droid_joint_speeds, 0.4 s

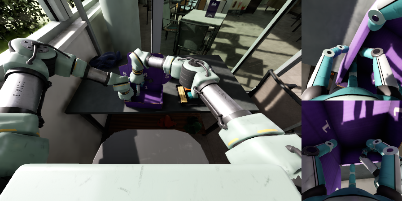R joints 82 -4 -94 56 -118 87 80, 572 100 877, 5 16 -99, -70 71 8, 86, tips 0 -49 146, 42 24 146, -47 30 143. L joints 97 26 -130 107 -137 65 40, 524 158 830, 33 6 -94, 76 -61 23, 7, tips 0 14 144, 11 -9 146, -5 3 146. Torso joints 377. Base. Camera 93 -1 1402, 58 0 -81, 0 -100 0

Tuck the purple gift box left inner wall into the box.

[0.12, -0.02, 0.02, 0.04, 0.04, 0.10, 0.00, 0.52, 0.000, 0.000, 0.000, 0.000, 0.000, 0.000, 0.005, -0.008, 0.004, 0.00, 0.00, 0.00, 0.00, 0.00, 0.00, 0.00, 1.00, 0.000, 0.000, 0.000, 0.000, 0.000, 0.000, 0.000, 0.000, 0.000, 0.000, 0.000, 0.000, 0.000]
